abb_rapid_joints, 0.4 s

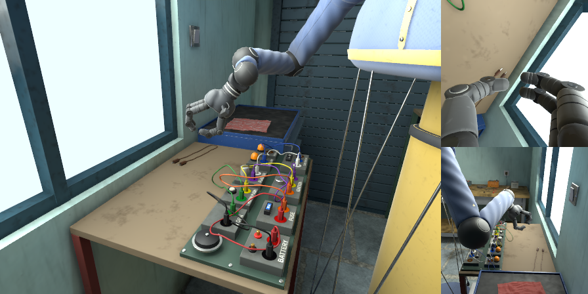R joints 5 53 -33 132 -42 -78 90, 594 -319 171, 63 -18 -76, 78 14 61, 19, tips 0 -21 159, 15 20 160, -15 20 160. Torso joints 929. Base. Camera 600 580 453, -10 -93 -36, -99 10 1
MoveAbsJ [4.8,52.9,-33.5,131.7,-42.1,-78.5,90.4], vmax, fine, tool0;
g_MoveTo 18.5;
Set_thumb [0.0,-21.2,158.8];
Set_index [15.2,19.6,160.1];
Set_middle [-15.2,20.1,159.8];
Set_torso [929.3];
Set_base [0.0,0.0,0.0];

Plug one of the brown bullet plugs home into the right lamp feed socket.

MoveAbsJ [-4.1,55.1,-19.2,127.0,-45.3,-54.2,103.4], vmax, fine, tool0;
g_MoveTo 18.6;
Set_thumb [0.0,-21.3,159.3];
Set_index [15.2,20.3,160.4];
Set_middle [-15.2,20.2,159.8];
Set_base [-0.2,-0.1,0.0];
